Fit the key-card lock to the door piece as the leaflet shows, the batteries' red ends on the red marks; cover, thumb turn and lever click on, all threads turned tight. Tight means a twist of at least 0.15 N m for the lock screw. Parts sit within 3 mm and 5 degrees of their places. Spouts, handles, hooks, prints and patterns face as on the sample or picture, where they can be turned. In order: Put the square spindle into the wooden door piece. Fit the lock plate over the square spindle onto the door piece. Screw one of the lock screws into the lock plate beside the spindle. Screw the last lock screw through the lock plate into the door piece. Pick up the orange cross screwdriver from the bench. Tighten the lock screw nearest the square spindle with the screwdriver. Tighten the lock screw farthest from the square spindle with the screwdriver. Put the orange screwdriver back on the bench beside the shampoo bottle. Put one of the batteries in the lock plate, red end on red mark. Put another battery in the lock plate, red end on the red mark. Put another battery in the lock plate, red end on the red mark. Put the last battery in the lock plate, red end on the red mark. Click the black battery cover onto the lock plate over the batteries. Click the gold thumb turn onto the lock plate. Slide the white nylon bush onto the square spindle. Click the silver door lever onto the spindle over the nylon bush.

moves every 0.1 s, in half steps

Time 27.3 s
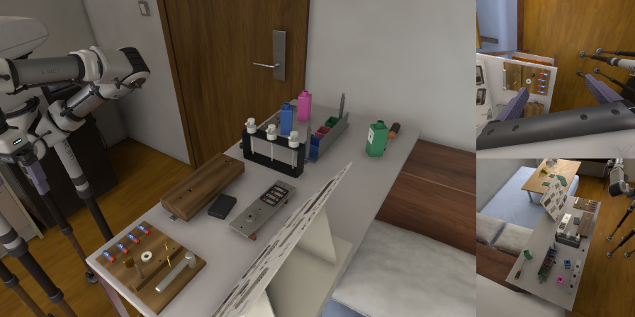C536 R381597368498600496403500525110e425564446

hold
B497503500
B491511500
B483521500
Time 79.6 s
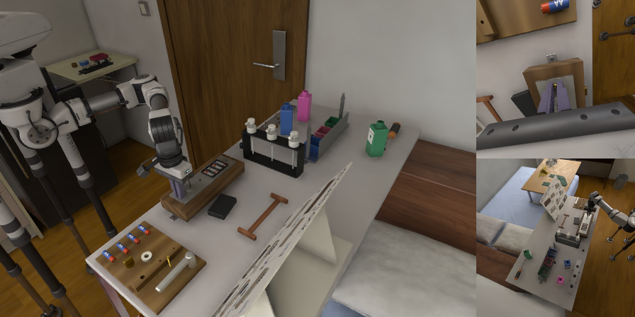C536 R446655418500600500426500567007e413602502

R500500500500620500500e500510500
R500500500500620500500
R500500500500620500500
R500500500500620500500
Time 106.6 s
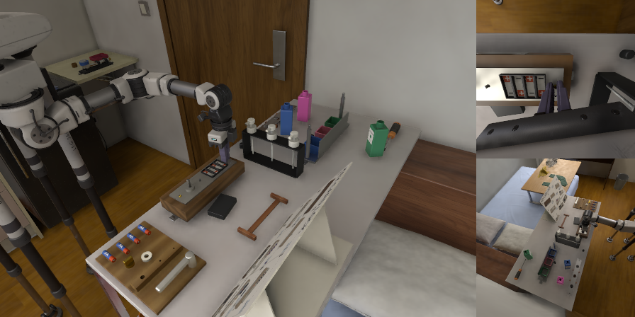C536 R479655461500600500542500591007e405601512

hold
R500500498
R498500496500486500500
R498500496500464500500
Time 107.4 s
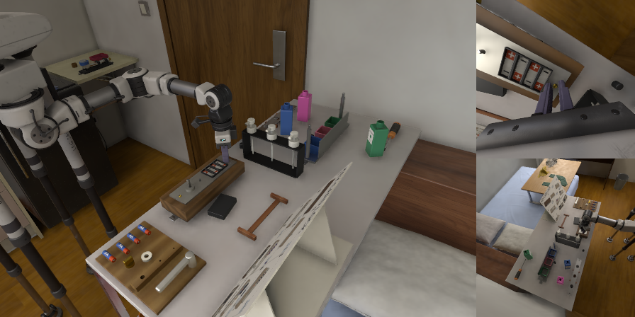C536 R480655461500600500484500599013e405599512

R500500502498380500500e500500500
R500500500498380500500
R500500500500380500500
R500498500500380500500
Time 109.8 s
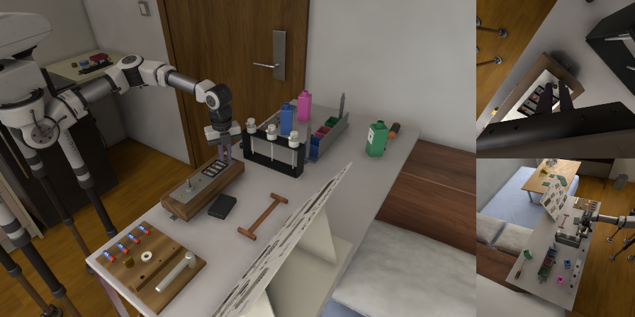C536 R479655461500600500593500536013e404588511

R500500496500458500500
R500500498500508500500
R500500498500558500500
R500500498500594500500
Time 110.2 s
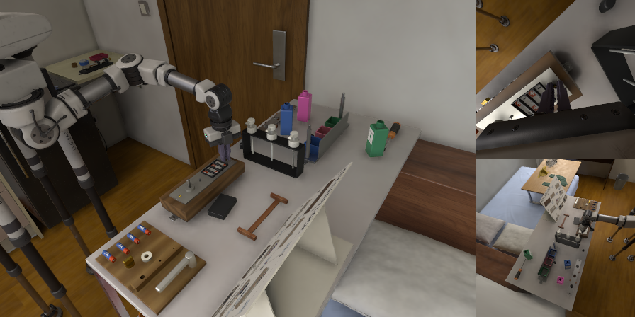C536 R479655461500600500592500539008e404587510

R500500498500614500500e502522504
R500500498500620500500
R500500498500622500500
R500500498500622500500
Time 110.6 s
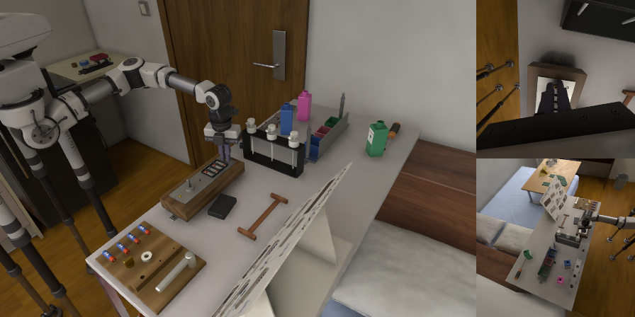C536 R480655461500600500593500463008e404591511

R500500498500622502500
R500500498500622502500
R498500498500622502500
R498500498498622500500
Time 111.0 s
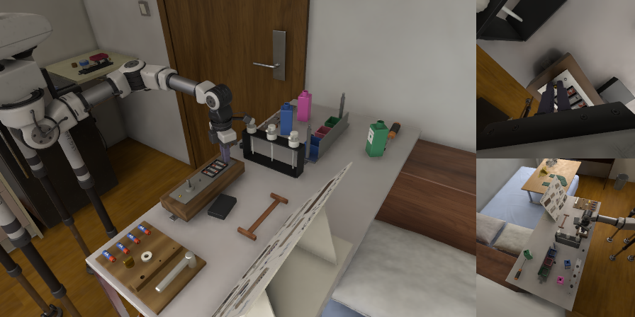C536 R480655461500600500536500407007e405593511

R498500498498622500500
R498500500500622502500
R498500500500622502500
R498500500500622502500
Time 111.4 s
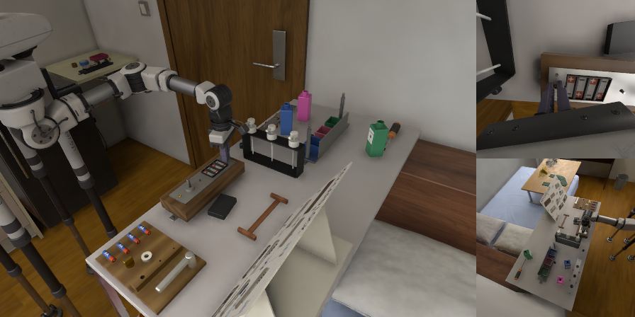C536 R480655461500600500455500411007e405595512

R498500500500622500500e502520502
R498500500500620500500
R498500500500620500500
R500500500500620502500
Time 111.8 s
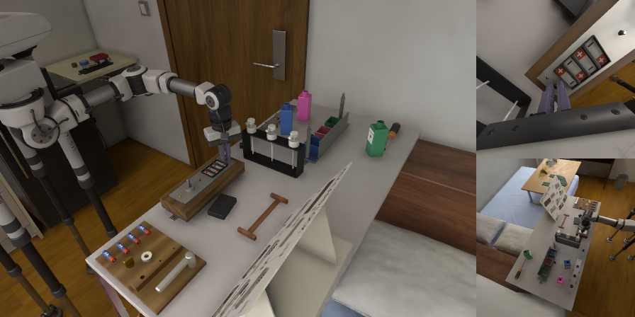C536 R480655461500600500404500473007e405598512

R500500500500620502500
R500500502500620500500
R500500502500620500500
R500500502500618500500
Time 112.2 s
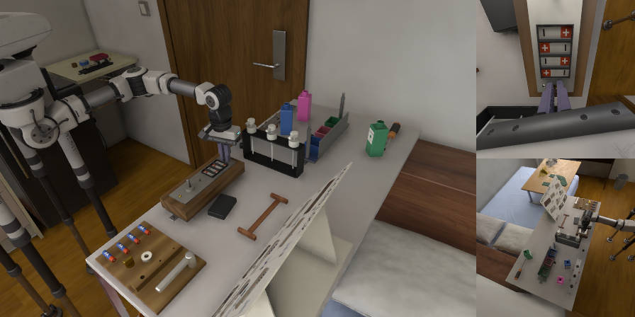C536 R479655461500600500415500552007e405599512

R500500500500618500500
R500500500500620500500
R502500500500620500500
R502500500500620500500
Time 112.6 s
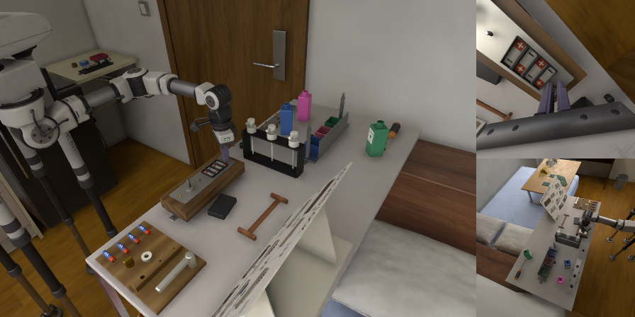C536 R479655461500600500480500598007e405600512

R502500500500608500500
R502500500500586500500
R502500500500556500500
R502500500500526498500
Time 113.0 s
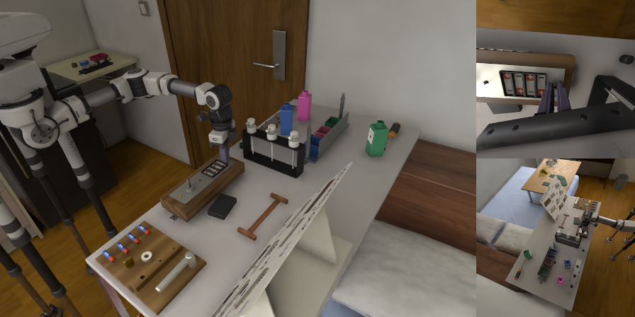C536 R479655461499600500539500592007e405600512

hold
hold
R502500498500500500510
R502500498500500500506
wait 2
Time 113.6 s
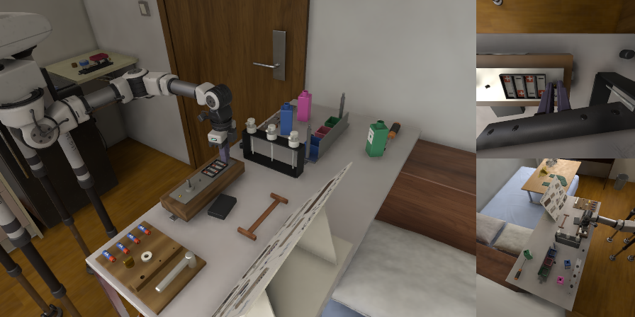C536 R479655461500600500542500591007e405600512

R500500500
hold
R498500496500496500500
R500500498500476500500e500508500
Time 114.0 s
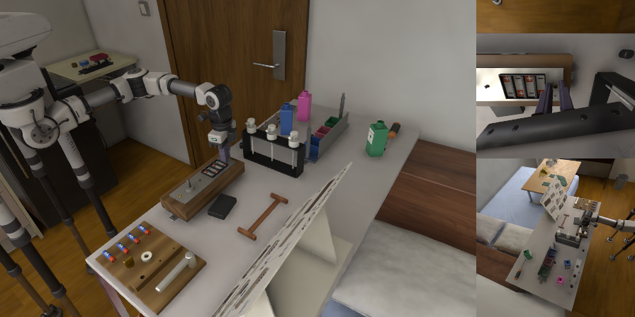C536 R479655461500600500542500591013e405600512

R500500498500452500500
R502500498498420500500
R502500500498396500500
R502500500500382500500
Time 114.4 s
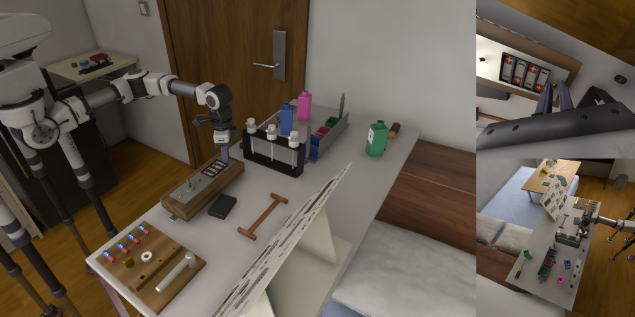C536 R480655461500600500495500600013e405601512

R500500502500380500500
R500500500500380500500
R500500500500380500500
R500500500500380500500
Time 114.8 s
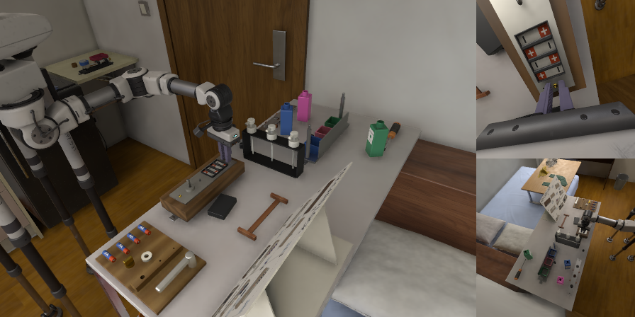C536 R480655461500600500423500564013e405599512

R500500500500380500500
R500500500500380500500
R500500500500380500500
R500500500500380500500
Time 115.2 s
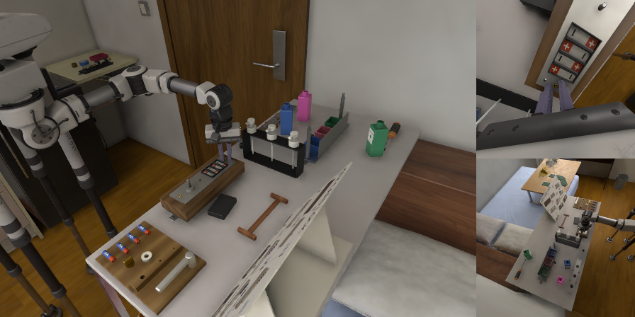C536 R480655461500600500401500487013e405597512

R500500500500380500500e498498502
R500498500500382500500
R500500500500382500500
R500500500500380498500
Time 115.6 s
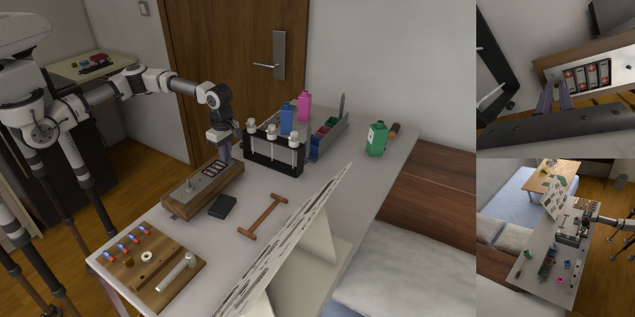C536 R480655461500600500442499419013e405596512

R500500500500380500500
R500500500500380500500
R500500500500380500500
R500500500500380500500
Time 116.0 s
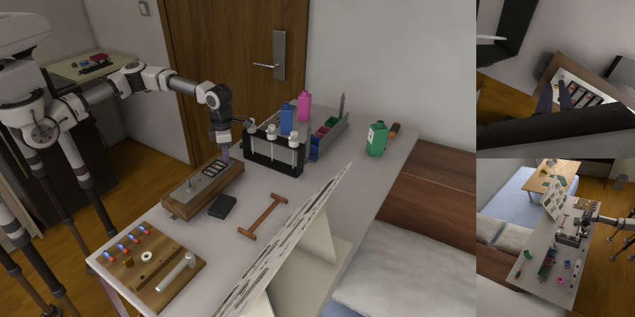C536 R480655461500600500520500402013e405594512

R500500500500380500500
R500500500500380500500
R500500500500382500500e500492498
R500498500500382500500
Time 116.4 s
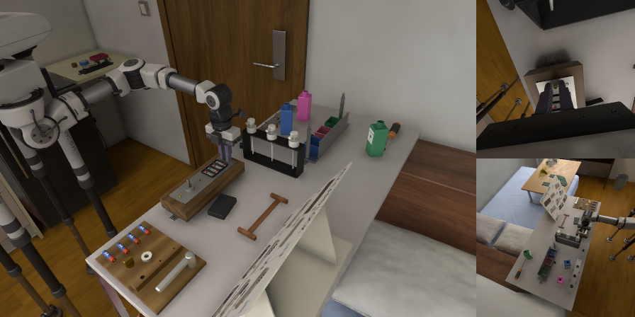C536 R480655461500600500586500448013e405592511

R500500500500380500500
R498500498500380500500
R498500498500384500487
R498500498500404500500
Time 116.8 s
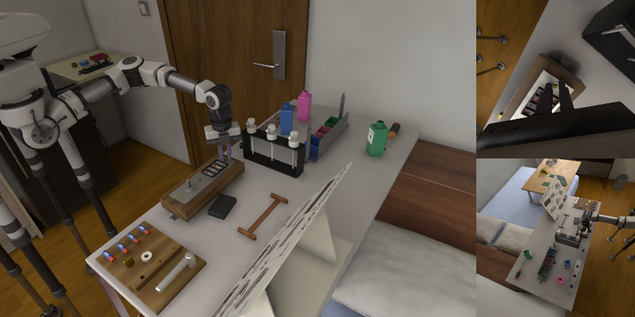C536 R480655461500600500596500527013e404589511

R500500496500432500500
R500500496500484500500
R500500496500532500500
R500500498498578500500
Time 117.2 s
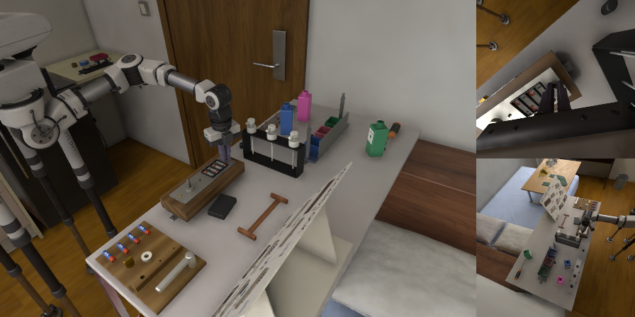C536 R479655461500600500590500545007e404587510

R500500498498604500500e504524504
R500500498500620500500
R500500498500622500500
R500500498500622500500
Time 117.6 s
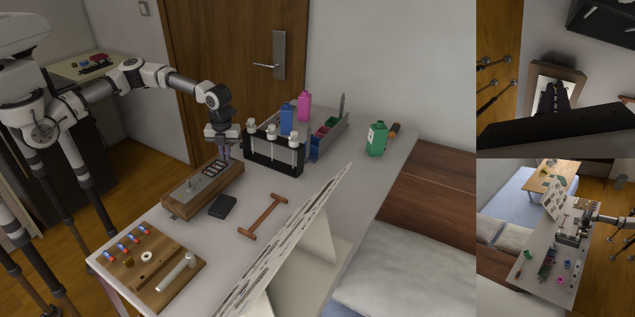C536 R479655461500600500596500472007e404591511

R500500498500622500500
R500500498500624500500
R500500498500624502500
R500500498500622502500
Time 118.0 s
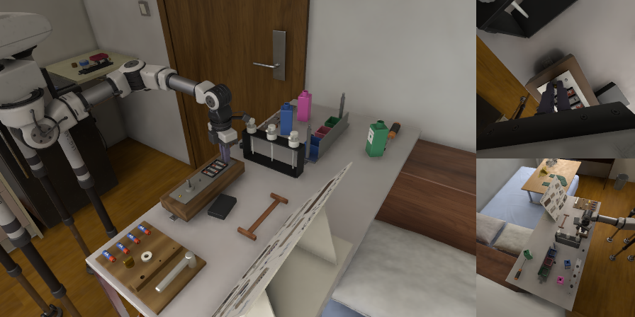C536 R480655461500600500544500410007e405593511

R500500498500622502500
R498500498498622500500
R498500500498622500500e500518504
R498500500500620500500
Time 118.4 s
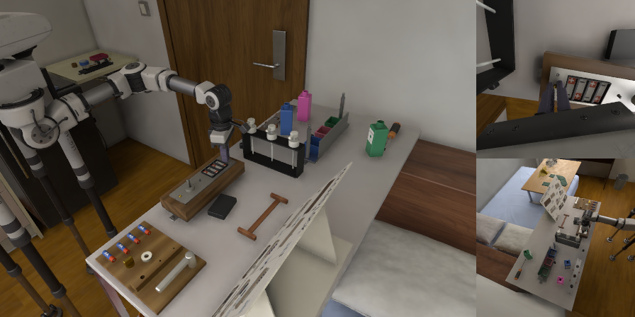C536 R480655461500600500464500407007e405595512

R500500500500620502500
R500500500500620502500
R500500500500620500500
R500500500500620500500
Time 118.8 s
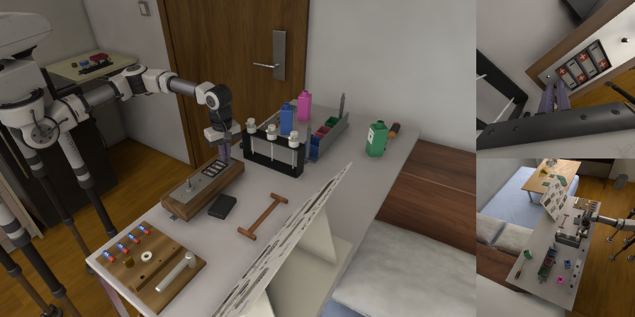C536 R480655461500600500407500463007e405597512

R500500500500620500500
R500500500500620500500
R500500500500620500500
R500500500500620500500
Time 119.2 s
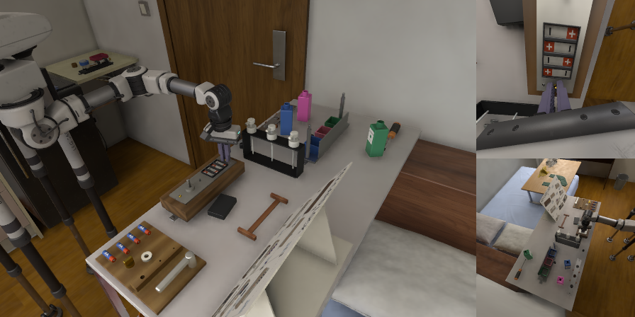C536 R479655461500600500410500543007e405598512

R500500500500620500500e504512498
R500500500500620500500
R500500500500620500500
R500500500500620500500
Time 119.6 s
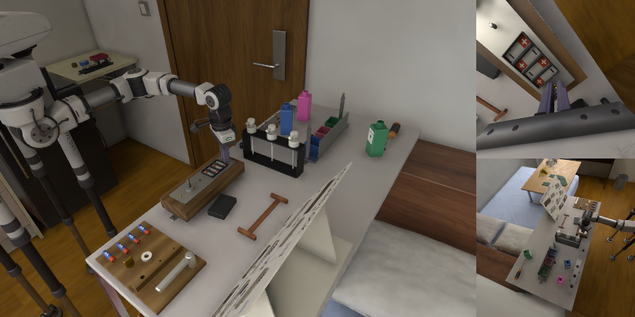C536 R479655461500600500470500596007e405600512

R500500500500616500500
R500500500500596500500
R500500500500572500500
R500500500500540500500
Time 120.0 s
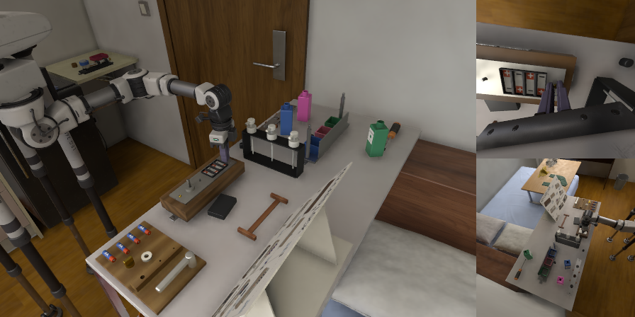C536 R479655461500600500536500593007e405601512

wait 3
R500500500500500500510
R500500500500500500507
hold
hold
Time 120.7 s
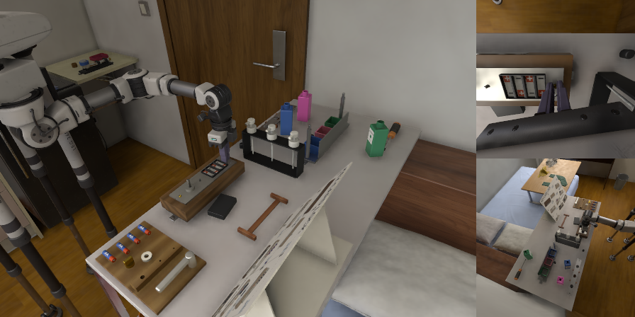C536 R479655461500600500543500591007e405601512

hold
hold
R500500498500488500500
R500500498500466500500
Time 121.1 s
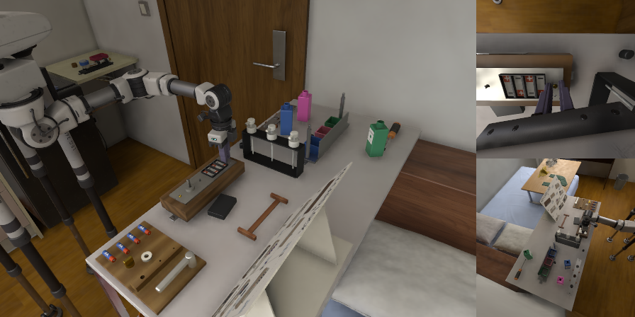C536 R479655461500600500540500591014e405601512

R500500498500436500500
R502500498500406500500
R502500498500388500500e504502496
R502500500500380500500
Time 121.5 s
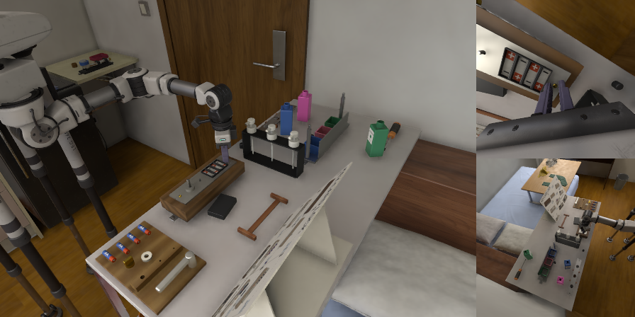C536 R480655461500600500485500599014e405600512

R502500502500380500500
R500500502500380500500
R500500500500380498500
R500500498500380498500
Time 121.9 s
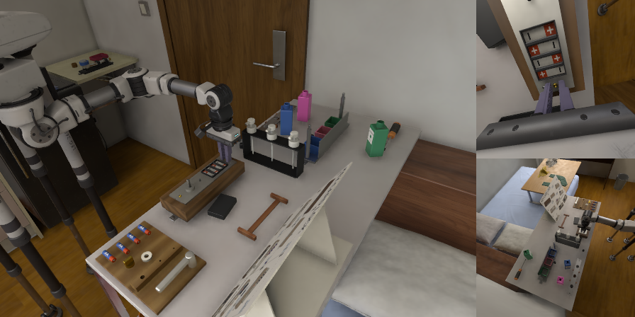C536 R480655461500600500423500564014e405599512

R500500500500380500500
R500500500498380500500
R500500500500380500500
R500500500500382500500
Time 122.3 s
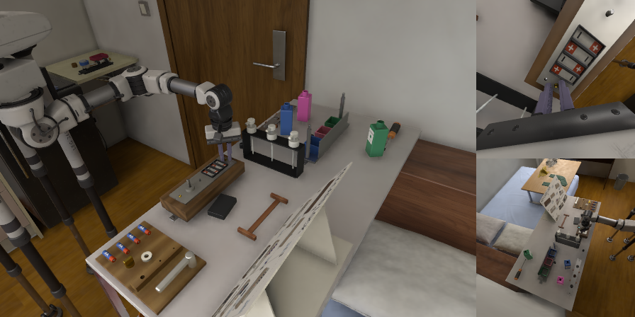C536 R480655461500600500403500477014e405598512

R500500500500382500500
R500500500500380498500
R500500500500380500500
R500500500500380500500
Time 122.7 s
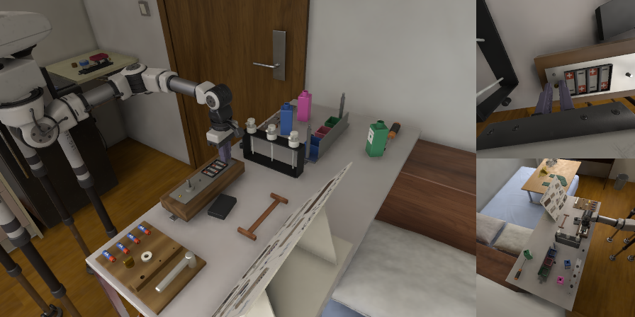C536 R480655461500600500450500413014e405596512

R500500500500380500500
R500500500500380500500
R500498500500380500500
R500500500500380500500
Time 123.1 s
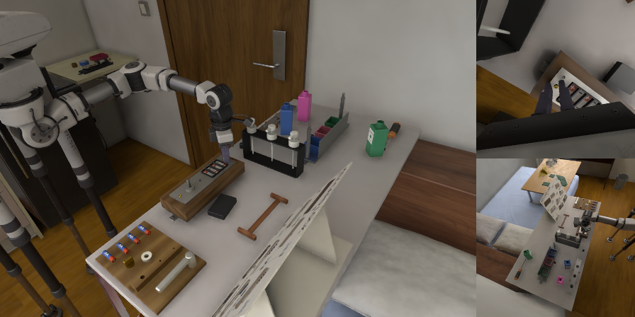C536 R480655461500600500530500405014e405594512

R500500500500382500500e498496500
R500500500500382500500
R500500500500380500500
R500498500500380500500
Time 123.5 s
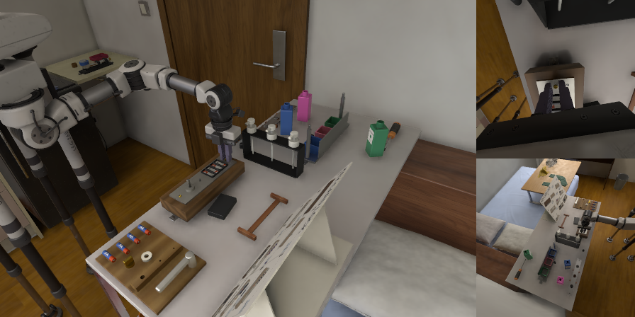C536 R480655461500600500590500457014e405592511

R500500498500380500500
R498500498500380500500
R498500498500392500486
R498500498500414500500
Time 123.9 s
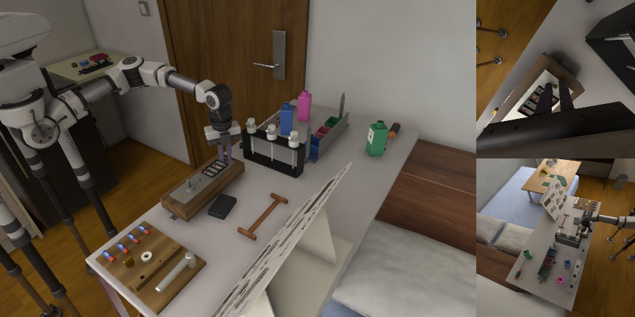C536 R479655461500600500594500535014e404589511

R500500496500458500500
R500500496500508500500
R500500498500558500500
R500500498500594500500
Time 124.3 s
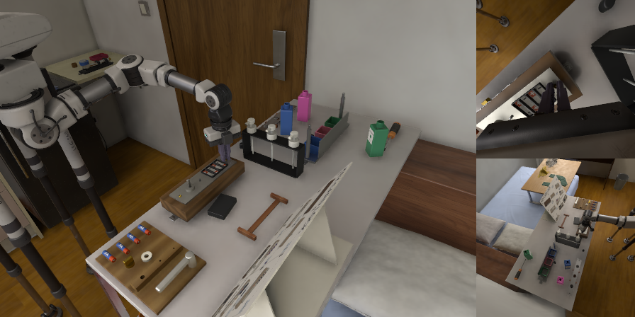C536 R479655461500600500589500545007e404588511

R500500498500614500500
R500500498500622500500e502522504
R500500498500624500500
R500500498500624500500
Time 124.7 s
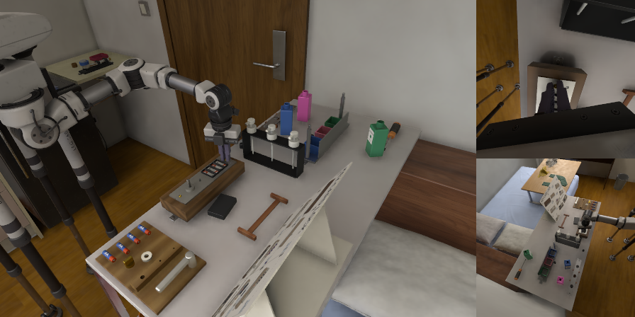C536 R480655461500600500592500462007e404592511

R500500498500624502500
R500500498500622502500
R498500498500622502500
R498500498500622500500
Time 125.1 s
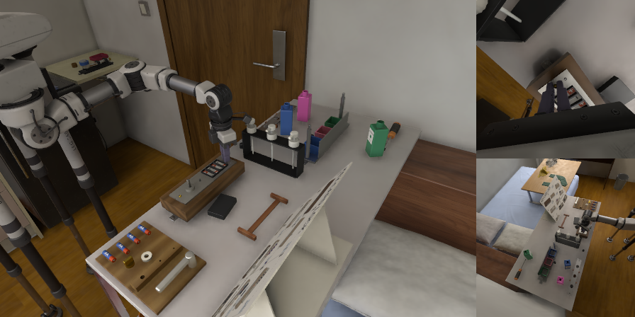C536 R480655461500600500534500406007e405594511

R498500498500622500500
R498500500500620502500
R498500500500620502500e500516502
R498500500500622502500
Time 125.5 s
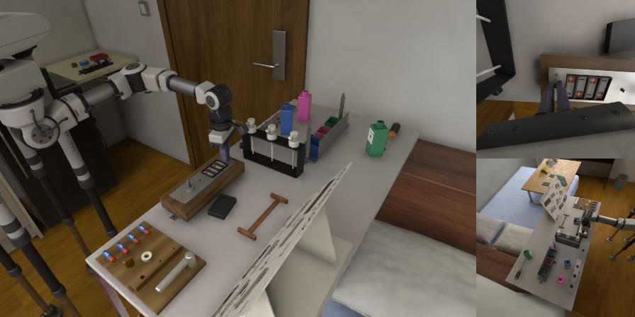C536 R480655461500600500463500407007e405596512

R498500500500622502500
R498500500500620502500
R500500500500620500500
R500500500500622500500
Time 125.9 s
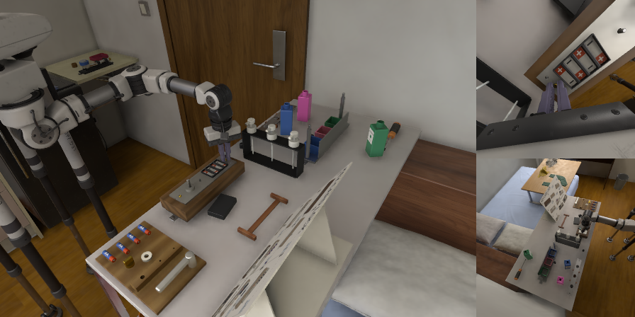C536 R479655461500600500403500474008e405598512

R500500500500622500500
R500500500500620502500
R500500500500620502500
R500500500500622500500
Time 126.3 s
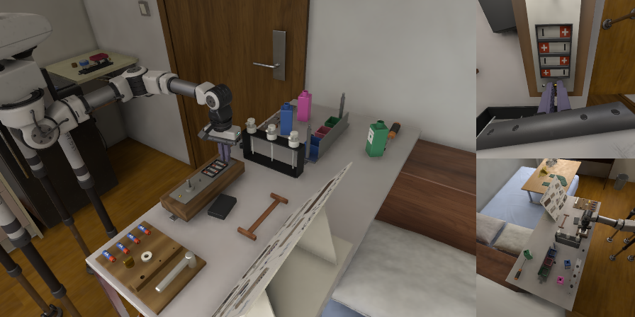C536 R479655461500600500415500553007e405599512

R500500500500610500500
R500500500500588500500
R500500500500556500500
R500500500500528500500
